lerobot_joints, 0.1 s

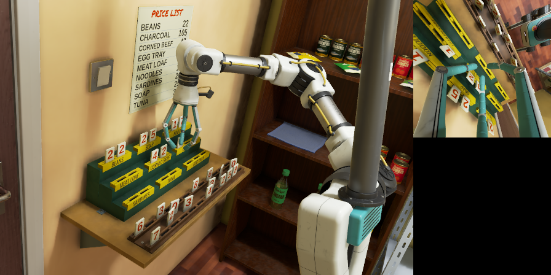R joints 131 30 -99 96 116 -93 -63, 632 -87 156, -5 1 -100, -61 79 4, 28, tips 0 -21 199, 18 10 199, -18 11 199. Torso joints 178. Base. Camera -80 733 711, 54 -72 -43, -74 -65 17
{"j1.pos": 130.7, "j2.pos": 30.0, "j3.pos": -99.1, "j4.pos": 96.1, "j5.pos": 116.3, "j6.pos": -93.2, "j7.pos": -62.7, "grip.pos": 16, "thumb_x.pos": 0.0, "thumb_y.pos": -20.6, "thumb_z.pos": 199.5, "index_x.pos": 17.9, "index_y.pos": 10.0, "index_z.pos": 199.5, "middle_x.pos": -17.9, "middle_y.pos": 10.6, "middle_z.pos": 199.2, "t1.pos": 178.3, "forward.pos": 0.0, "left.pos": 0.0, "turn_left.pos": 0.0}

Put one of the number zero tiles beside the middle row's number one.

{"j1.pos": 131.3, "j2.pos": 28.1, "j3.pos": -99.0, "j4.pos": 105.7, "j5.pos": 116.8, "j6.pos": -88.0, "j7.pos": -49.9, "grip.pos": 16, "thumb_x.pos": 0.0, "thumb_y.pos": -20.4, "thumb_z.pos": 199.4, "index_x.pos": 17.8, "index_y.pos": 9.8, "index_z.pos": 199.5, "middle_x.pos": -18.8, "middle_y.pos": 11.1, "middle_z.pos": 199.9, "t1.pos": 178.3, "forward.pos": -0.1, "left.pos": 0.0, "turn_left.pos": 0.0}
